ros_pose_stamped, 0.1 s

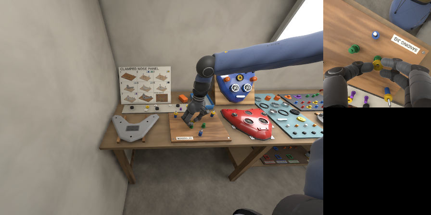R 601 -297 65, 0 0 -100, -26 96 0, 15, tips 0 -20 158, 15 18 159, -15 17 160. Base. Camera 140 -21 600, 76 -13 -64, -17 -99 0
pose: {position: {x: 0.6009, y: -0.2969, z: 0.0652}, orientation: {x: -0.133, y: 0.991, z: 0.001, w: 0.000}}
gripper: {position: 0.0150}
thumb: {thumb_x: 0.0000, thumb_y: -0.0197, thumb_z: 0.1580}
index: {index_x: 0.0152, index_y: 0.0180, index_z: 0.1595}
middle: {middle_x: -0.0152, middle_y: 0.0174, middle_z: 0.1601}
base: {forward: 0.0000, left: 0.0000, turn_left: 0.000}

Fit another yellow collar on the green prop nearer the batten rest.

pose: {position: {x: 0.6012, y: -0.2958, z: 0.0638}, orientation: {x: -0.133, y: 0.991, z: 0.001, w: 0.000}}
gripper: {position: 0.0005}
thumb: {thumb_x: 0.0000, thumb_y: -0.0143, thumb_z: 0.1557}
index: {index_x: 0.0152, index_y: 0.0138, index_z: 0.1576}
middle: {middle_x: -0.0152, middle_y: 0.0125, middle_z: 0.1579}
